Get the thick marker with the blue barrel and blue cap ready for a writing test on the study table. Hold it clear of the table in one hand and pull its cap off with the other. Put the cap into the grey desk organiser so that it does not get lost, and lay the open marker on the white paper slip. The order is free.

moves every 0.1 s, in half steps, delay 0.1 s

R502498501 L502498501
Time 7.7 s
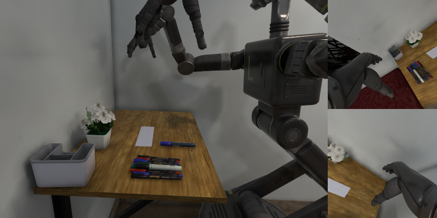C516 R476501479500600500400500504096t515488623i521606624m504606625r487607622l472604602e535510517 L506495348500600500600500496096t515512623i521394624m504394625r487393622l472396602e581495312

Lm500502500
Li498500500m500519499r500511501l500502501
Li496500500m500544485r500542494l502524507
L503496503i495500500m501556462r502564467l506554496
Lm502543456r503553448l507562468
Li498500500m502519467r502525453l504539454
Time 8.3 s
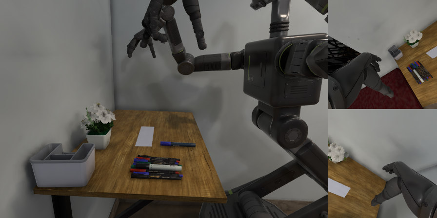C516 R476501479500600500400500504096t515488623i521606624m504606625r487607622l472604602e535510517 L506495348500600500600500496074t515512623i516395624m505452592r489456593l477448599e581495312

Lm501504486r501504475l502513464
Lm501501494
Lm500500496r500499497
Rm500498500 Lr500500498l501500498
Ri498500500m500481499r500489501l500498501 Lm500500498
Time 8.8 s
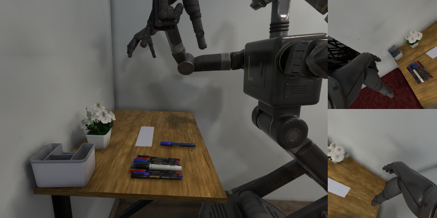C516 R476501479500600500400500504096t515488623i521606624m504606625r487607622l472604602e535510517 L506495348500600500600500496072t515512623i516395624m506456575r490460567l479461563e581495312

Ri496500500m500456485r500458494l502476507 Ll500500498
Ri495500500m502444462r502436467l506446496 Ll500500498
Rm502457456r503448447l507438468
Ri498500500m502481467r502476454l504461454
Rr501496475l502487462
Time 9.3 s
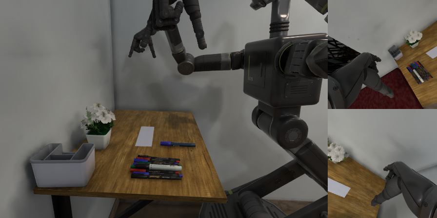C516 R476501479500600500400500504071t515488623i516604624m506544582r490540575l478538578e535510517 L506495348500600500600500496072t515512623i516395624m506456575r490460566l479461560e581495312

Rm500499493r500500493l500501484
Ri499499500m500500496r500500496l501500495
R501502489500494500500t500506501i499494501l501500497 L501500506500506500500t500494501i500505501
R503508468500486500500t500511501i500489501e500494500 L501504512500514502500t500489501i500511501
R507518443502476500500t500512501i500486499l500500499e499488504 L499510521503524503500t500488501i500512501
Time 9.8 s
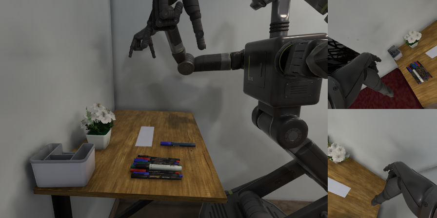C516 R476502476500600500400500499063t515493624i515599625m506544575r490540566l479539560e535510517 L506496349500600500600500492064t515507624i516400625m506456575r490460566l479461560e581496312

R512528423501468498500t500511499i500487493e499484506 L499516529505532503500t500489500i499513496
R518538413501462498500t500510494i500487486e499486504 L498520535505538503500t500490494i499513487
R525544409501458498500t500512486i501488484e500490500 L498518535505540505500t500488487i501513483
R533548416501458498500t500511484i501489489e500498498 L498518535505542505500t500489484i501510487
R540550420500458498500t501510487i501497495e498506492 L498518535505540503500t501491487i501503494
